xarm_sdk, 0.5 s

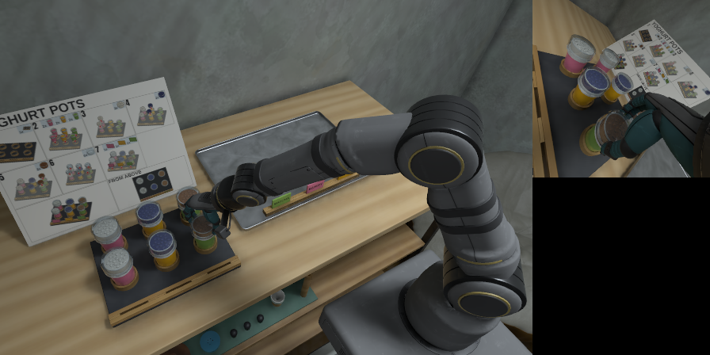R 452 317 96, 1 4 -100, 85 52 3, 51, tips 13 7 105, 17 72 105, 3 71 105. Base. Camera 6 434 738, 58 -36 -73, -48 -88 5
arm.set_servo_cartesian([452.4, 317.3, 96.4, 178.2, -1.5, 121.5])
arm.set_gripper_position(541)
arm.move_thumb(13.0, 7.4, 104.6)
arm.move_index(17.3, 71.6, 105.4)
arm.move_middle(2.7, 71.0, 104.8)
base.move(0.0, 0.0, 0.0)

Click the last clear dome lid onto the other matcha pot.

arm.set_servo_cartesian([451.9, 317.0, 95.3, 178.3, -1.4, 121.0])
arm.set_gripper_position(616)
arm.move_thumb(12.8, 4.3, 104.5)
arm.move_index(17.5, 75.4, 105.6)
arm.move_middle(2.6, 74.9, 104.9)
base.move(0.1, -0.1, 0.0)
